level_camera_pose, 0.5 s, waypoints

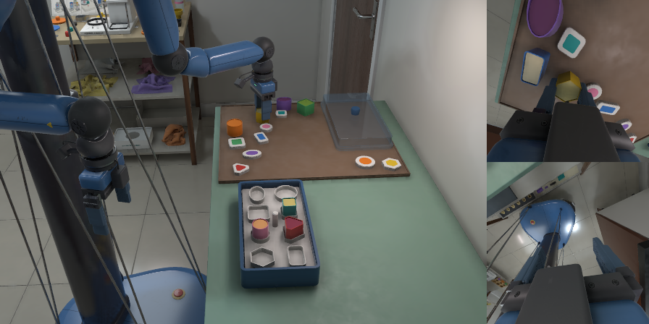R -290 627 751, 0 100 0, -23 0 -97, 94. L 43 753 1404, 0 100 0, 37 0 -93, 42. Base. Camera 793, -2 56 83, 100 3 0
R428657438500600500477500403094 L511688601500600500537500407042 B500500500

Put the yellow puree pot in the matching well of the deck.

L511680599500600500537500407031 B500499500
